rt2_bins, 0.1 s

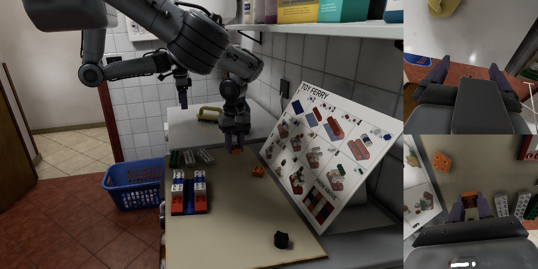R 421 -136 77, 0 0 -100, -100 -5 0, 30. L 294 260 137, 0 0 -100, 0 -100 0, 94. Base. Camera 205 -878 474, 13 91 -40, 98 -17 -7

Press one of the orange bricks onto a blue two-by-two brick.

0 115 117 130 129 129 124 255 128 128 128 128 128 128 0 128 128 128
